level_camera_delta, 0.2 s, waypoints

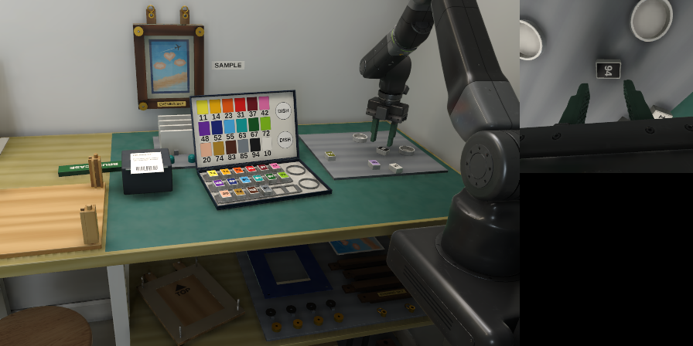R 401 525 1318, 0 100 0, 79 0 -61, 43. Base. Camera 1382, 2 45 89, 100 -5 0

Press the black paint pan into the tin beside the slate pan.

R513503509501510500500 B500500500
